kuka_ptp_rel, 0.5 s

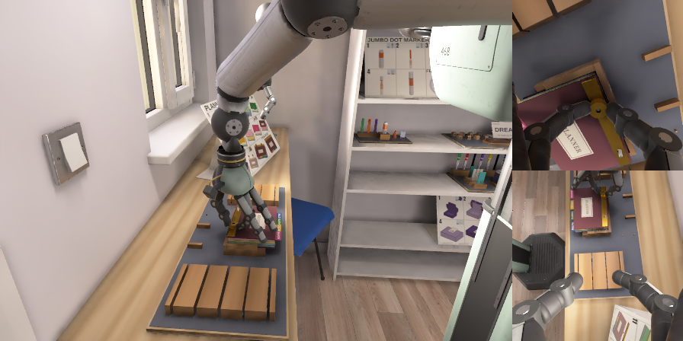R joints 102 62 -104 98 -62 32 133, 541 -245 263, 1 58 -82, 100 0 1, 31, tips 0 -25 145, 23 100 132, 0 24 147, -23 102 129. L joints 92 7 -119 75 -61 9 -47, 568 34 71, 0 -1 -100, 89 -45 0, 13, tips 0 17 144, 23 -90 139, 0 -14 145, -23 -91 138. Torso joints 860. Base. Camera 473 642 455, 7 -92 -38, -100 -7 0

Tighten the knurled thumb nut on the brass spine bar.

R: PTP_REL {A1 -0.08, A2 -0.02, A3 -0.02, A4 -0.02, A5 0.07, A6 -0.05, A7 -0.02}
L: PTP_REL {A1 1.44, A2 -1.02, A3 -2.82, A4 0.30, A5 2.18, A6 1.97, A7 -12.23}
L: GRIP(16.8)
L: SET_thumb({thumb_x 0.0, thumb_y 16.0, thumb_z 6.0})
L: SET_index({index_x 0.0, index_y -3.3, index_z -2.5})
L: SET_middle({middle_x 0.0, middle_y -25.5, middle_z 10.2})
L: SET_ring({ring_x 0.0, ring_y -5.6, ring_z -3.6})
